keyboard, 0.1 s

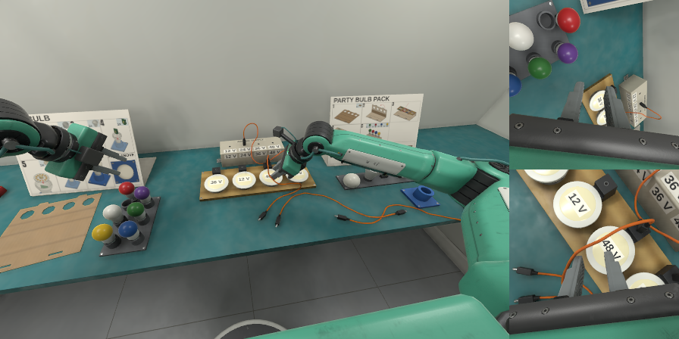R 73 444 468, -45 85 28, 30 -15 94, 28. L -365 321 365, 16 84 52, 31 -54 78, 28. Base. Camera 539, 0 68 74, 100 0 0

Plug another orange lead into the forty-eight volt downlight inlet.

R> a2 f2 s11 k2 q7 l2
